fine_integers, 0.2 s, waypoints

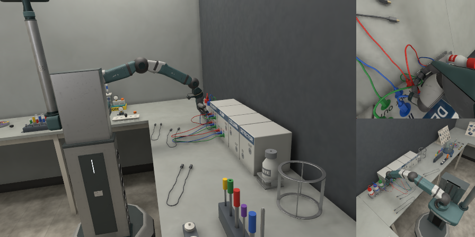R 117 -723 99, -54 -44 -71, 79 0 -61, 0, tips 18 37 106, 20 51 108, 6 44 67. Base. Camera -1425 -339 588, 95 -11 -30, -14 -99 -8
11717,-72272,9915,-18060,-21239,11192,0,1830,3651,10614,2025,5149,10828,639,4366,6748,0,0,0

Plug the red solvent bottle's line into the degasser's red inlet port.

11635,-73096,10012,-18053,-21217,11231,0,1810,4255,10313,2025,4449,10428,641,4371,6788,-4,-1,-4
